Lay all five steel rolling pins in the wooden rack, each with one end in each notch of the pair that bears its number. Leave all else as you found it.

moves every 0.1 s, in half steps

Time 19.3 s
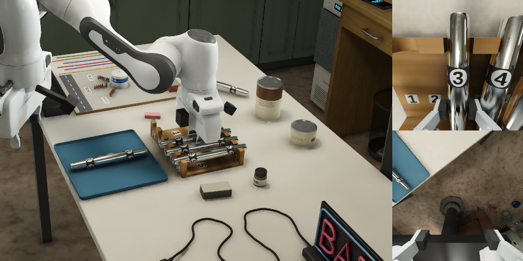C531 R423669523500600500483500401080e317573489 L509723611500600499541500409027e395645641

L500476500
L501454509501502498511
L508446542502512494500
L511464579505524491500
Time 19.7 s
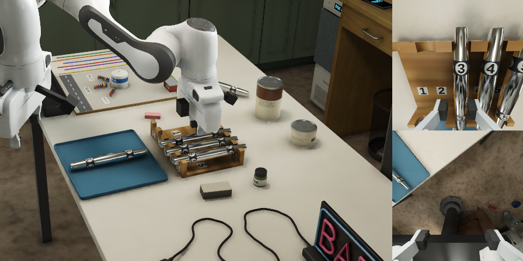C531 R423668523500600500483500401080e317573489 L509715615502600500537500407027e395637643

L514482601504528489500
L514488601502530488500e496458560
L516496602502530486500e498470560
L515500604502528486500
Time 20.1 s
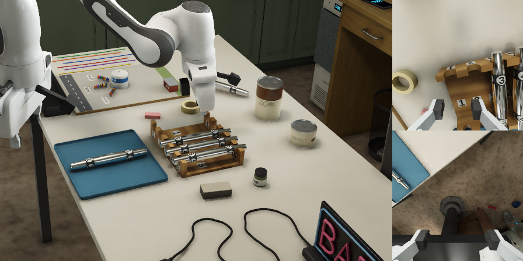C531 R423668523500600500483500401080e317573489 L513712637511599502515500401038e394626655

L516500602500528485500
R500500500 L517498604500528485500
L515502604500528487500
L515500599498530487500
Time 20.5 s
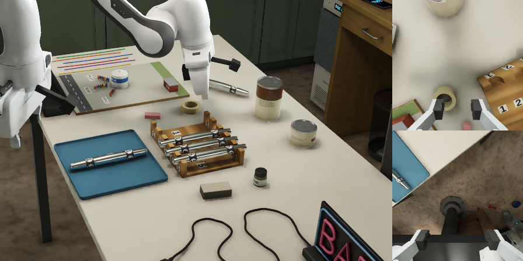C531 R423669523500600500483500401080e317573489 L515712657520598499495500400038e393625667

L515500604498528487500
L515502604496528486500
L515502599494528486500
L514504601496528486500
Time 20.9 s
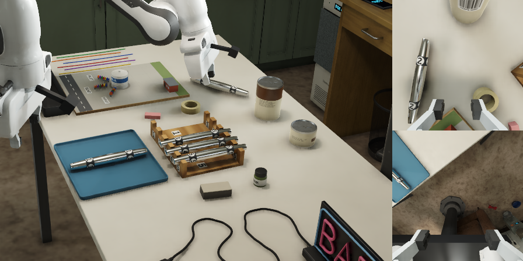C531 R423668523500600500483500401080e317573489 L519712682530595490470500405038e391629680

L517514600495528488500
L515526591494526487500
L508540566495518490500
L506542535497508495500
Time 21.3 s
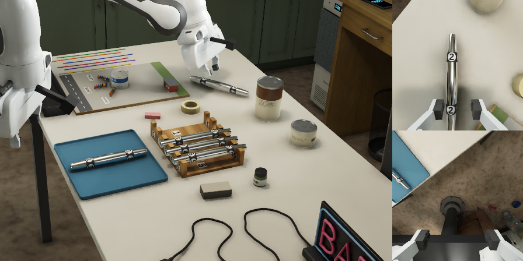C531 R423668523500600500483500401080e317573489 L522717701535592481452500412038e391643687

L503530509
R500500500 L501512503501500498500
hold
L501500496
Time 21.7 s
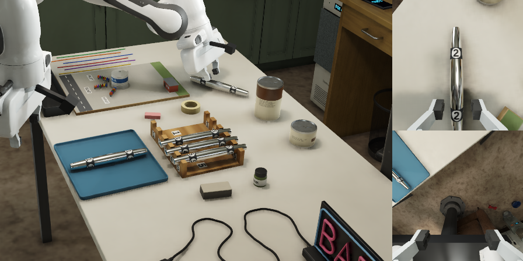C531 R423668523500600500483500401080e317573489 L522721702536591480450500413038e391648687

L500502500
R500500500
L502508501
L506526500499498502500
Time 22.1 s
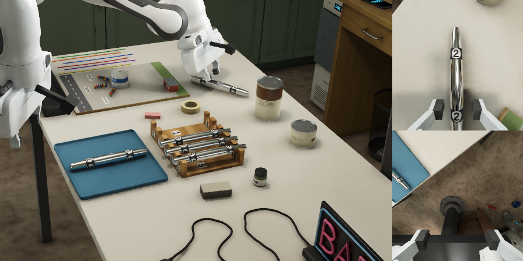C531 R423668523500600500483500401080e317573489 L522721702536591480450500413038e391649686

L507538498
L503534497500498500500
L502518501501498498462
L502510501
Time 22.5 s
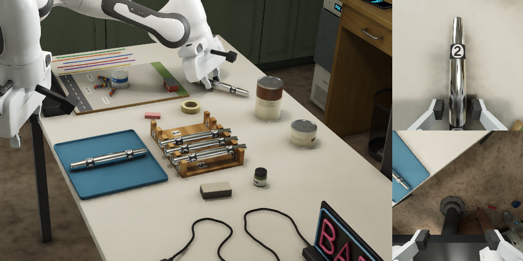C531 R423668523500600500483500401080e317573489 L523727702535591480452500412038e392660681

hold
hold
L499502502
hold
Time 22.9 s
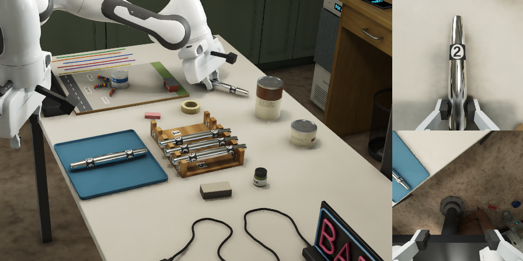C531 R423668523500600500483500401080e317573489 L523729702536591480452500412024e392662680

hold
hold
hold
L497482495500498500500
L496460486500496500500e495408549
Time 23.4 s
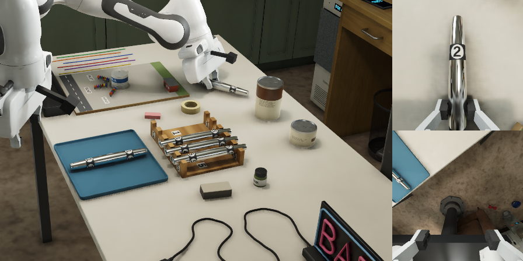C531 R423669523500600500483500401080e317573489 L523727702536591481453500412024e392658682

L492444466500490500500e491398541
L486448439500484500500e488394524
L478456424500478500500
L474468416500474500500
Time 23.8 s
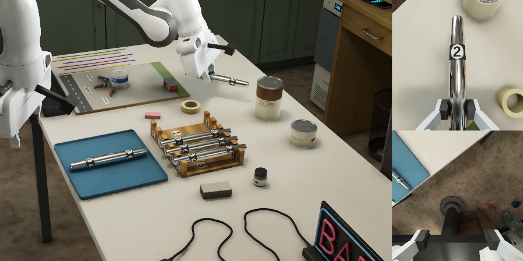C531 R423668523500600500483500401080e317573489 L519716688539591487467500406024e390635688

L473484405499470502500
L473490399499470502500
L473492399500470500500
L473496399502470501500
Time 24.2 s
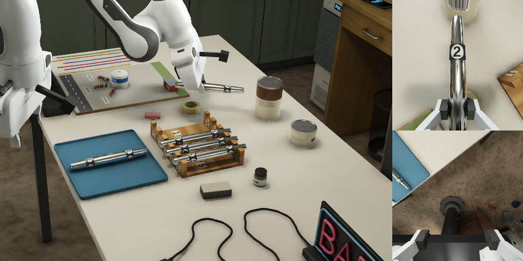C531 R423668523500600500483500401080e317573489 L513714666541591496490499400024e390620677

L473498399502470501500
L473500399502470501500
L473500399502470501500
L474498397502470501500
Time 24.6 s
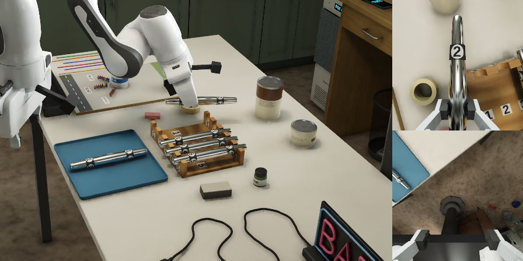C531 R423669523500600500483500401080e317573489 L507715644540591506514500401024e389613658

L474498397502470501500
L474498397502468501500
L476500404502472501500
L481498422502478501500
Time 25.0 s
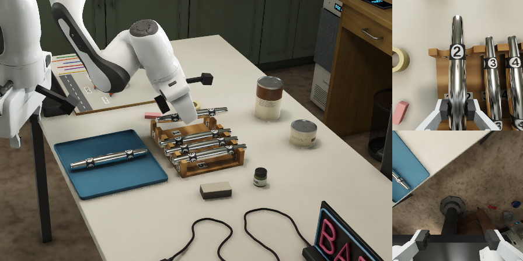C531 R423669523500600500483500401080e317573489 L502715626538591514535500406024e386611640

L489498450500486500500
L495500477500494500500
hold
L500500500
hold
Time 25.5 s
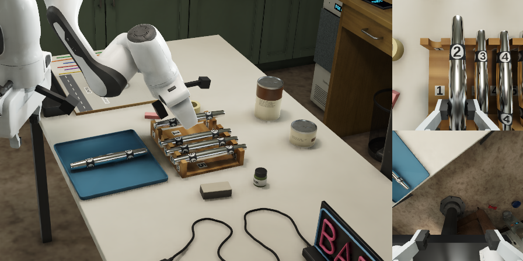C531 R423668523500600500483500401080e317573489 L500714619537591517541500409024e385611635

L497500497
L489500494499500502500e499494508
L488506492499502504500e499496508
L493522496
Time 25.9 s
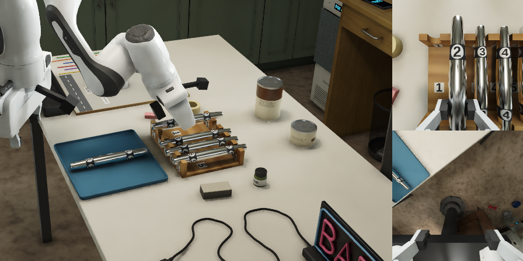C531 R423668523500600500483500401080e317573489 L499715618536592516540500408024e385610636

L498534499
L499532502
L500522500500500500510
L501512498500500500504
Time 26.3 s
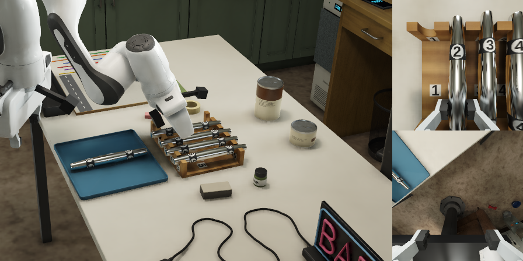C531 R423668523500600500483500401080e317573489 L498721618535592516540500408024e386614635

L500506500
hold
L500500500
hold
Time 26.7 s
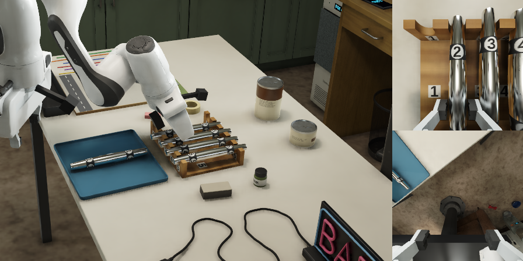C531 R423668523500600500483500401080e317573489 L498722618535592516540500408028e387614635

hold
hold
hold
L498476499
L491454495497498501511
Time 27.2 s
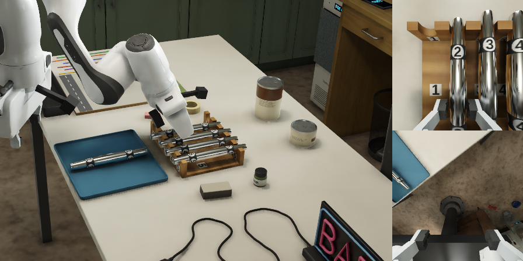C531 R423669523500600500483500401080e317573489 L498719618536592516540500408028e386613635

L460456473495498509500
L425482453492500518500
L407496441491500522500
L407496443490498524500
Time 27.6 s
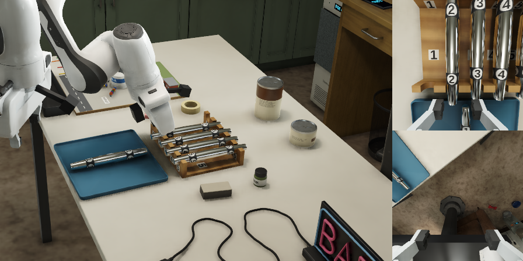C531 R423668523500600500483500401080e317573489 L482715608524597510541499409039e380603636

L406500441490498524500
L406502441490498524500
L406506441490498524500
L411512444490498524500
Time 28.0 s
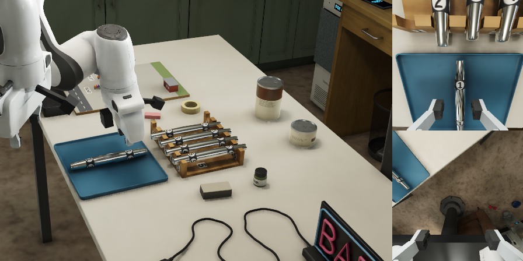C531 R423668523500600500483500401080e317573489 L462715595507600503543500410039e375595635

L434526458492498518500
L460536475496500511500
L480528490498500506500
hold
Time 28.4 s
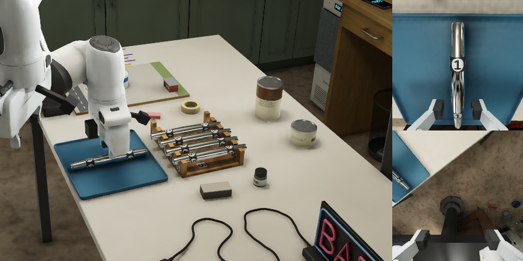C531 R423669523500600500483500401080e317573489 L454721590500600501543500410039e375596634

hold
L500502500
hold
hold
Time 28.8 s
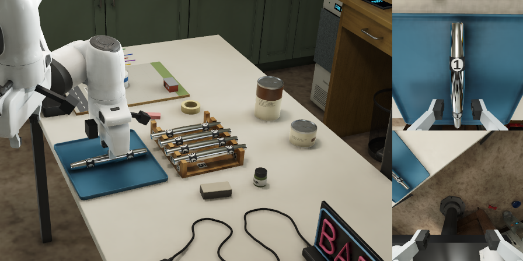C531 R423668523500600500483500401080e317573489 L454721590500600500543500410039e375596634

L502518501
L502534501
L499538502499500502500
L500524500500500500461
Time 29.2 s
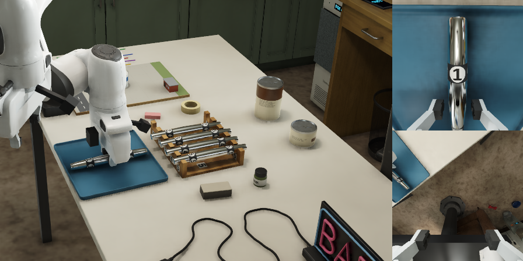C531 R423669523500600500483500401080e317573489 L454726590500600500543500410039e377599634

L500514500
L500508500
hold
L500502500
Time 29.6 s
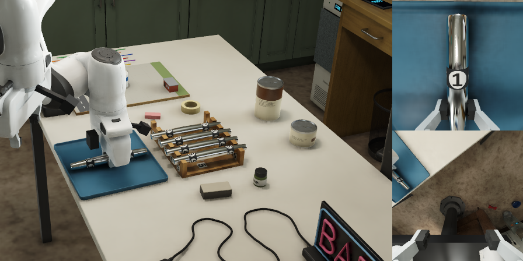C531 R423668523500600500483500401080e317573489 L455728590500600500543500410024e378601633

hold
hold
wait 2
L505478504
L513456511
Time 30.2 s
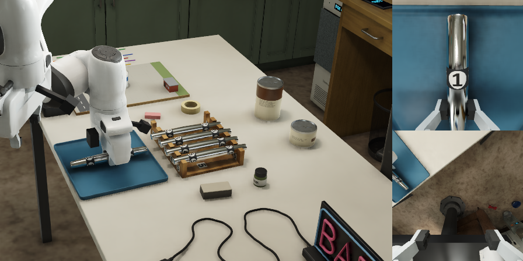C531 R423669523500600500483500401080e317573489 L455727591500600500543500410024e377600633

L535440528
L554444547
L570458562
L574472565e522516536
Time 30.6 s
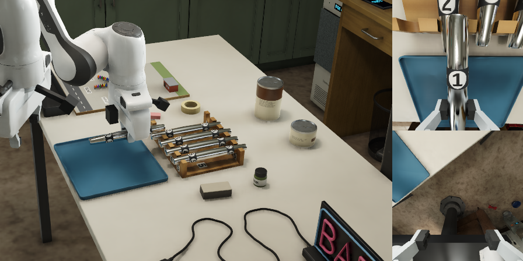C531 R423668523500600500483500401080e317573489 L467715602500600500543500410024e377597639

L576488566500502500500e528526532
L577494567
L576498564
L577500567
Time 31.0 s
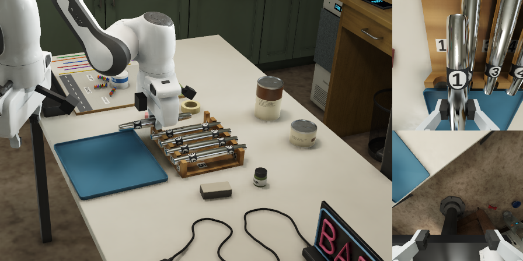C531 R423668523500600500483500401080e317573489 L484714616499600500542501409024e384604645

L577500569499500497500
L574500565499502497500
L561504553
L543510537
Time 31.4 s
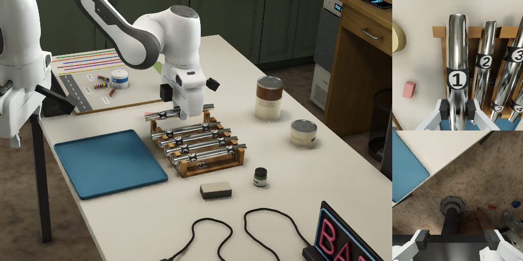C531 R423669523500600500483500401080e317573489 L499715629500600500541500409024e390616649

L520508517
L507502504
hold
hold
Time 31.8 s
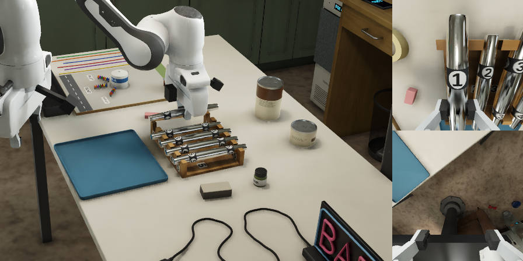C531 R423669523500600500483500401080e317573489 L501715631500600500541500409024e391619650

hold
hold
hold
L499498497
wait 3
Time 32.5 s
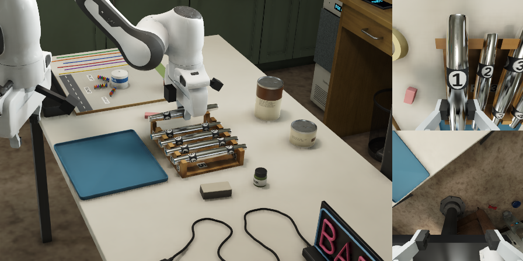C531 R423669523500600500483500401080e317573489 L500715630500600500541500409024e391618650

L500518500499500502500
L500534500
L500538500501502503500
L502524501500502500510
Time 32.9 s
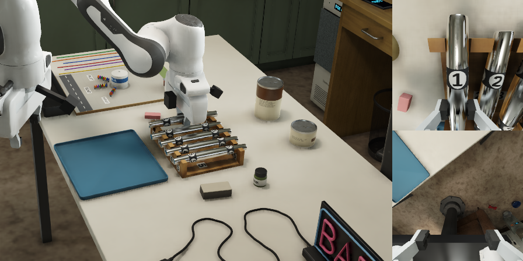C531 R423669523500600500483500401080e317573489 L500721630499600500541500409024e393623650

L501512498500500500504
L499510502
hold
L500500500
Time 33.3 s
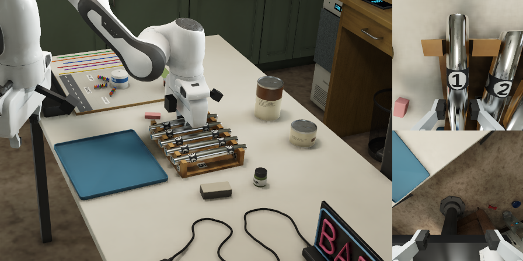C531 R423668523500600500483500401080e317573489 L500723630499600500541501409034e393624649

hold
hold
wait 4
L499502502
hold
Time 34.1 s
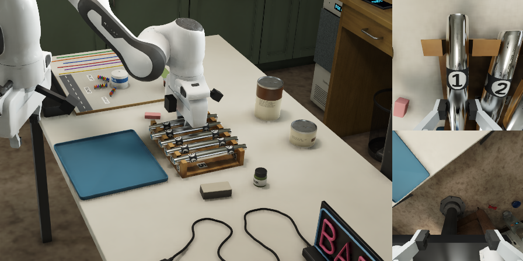C531 R423668523500600500483500401080e317573489 L500723630499600500541500409028e393624649

hold
hold
L500478500
L498452499500500500540
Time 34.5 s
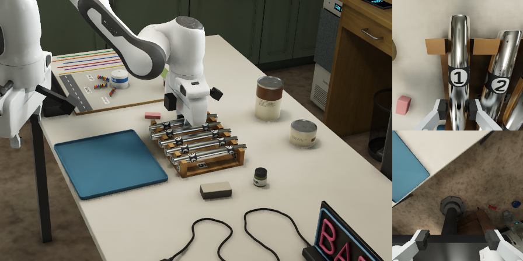C531 R423669523500600500483500401080e317573489 L500720631499600500541500409028e393623650

L496424501500500500540
L489416501500500500540
L473416504500500500540
L456428507500500500540
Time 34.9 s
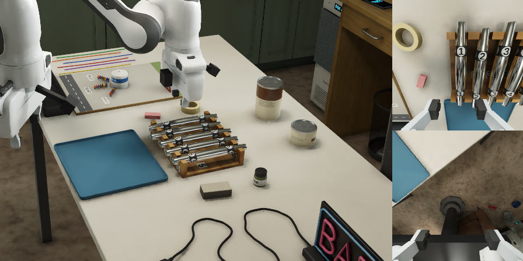C531 R423669523500600500483500401080e317573489 L496703631500600500540500409060e387610650

L449460509499500502531
L451490510
L471504505
L491500501
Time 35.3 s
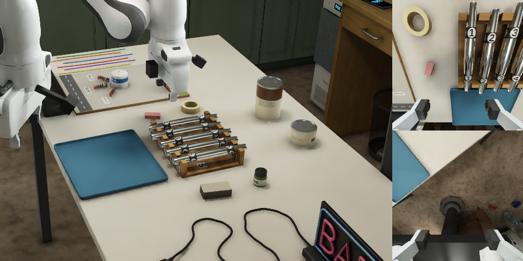C531 R423668523500600500483500401080e317573489 L488700632499600500541500409080e381599652

hold
hold
L500500500
hold
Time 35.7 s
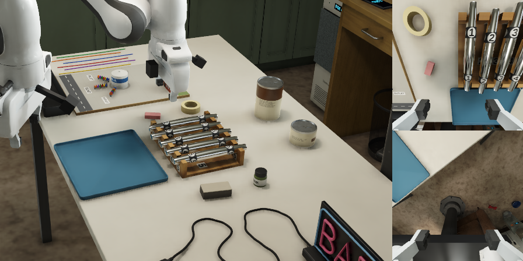C531 R423669523500600500483500401080e317573489 L488700632499600500541500409080e381599652

hold
hold
hold
hold
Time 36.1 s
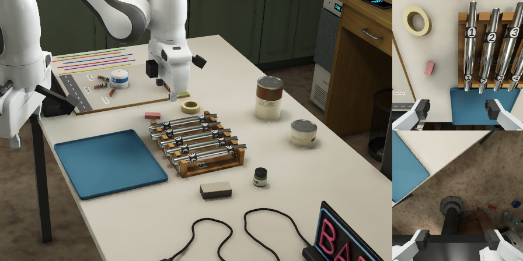C531 R423668523500600500483500401080e317573489 L488700632499600500541500409080e381599652

done
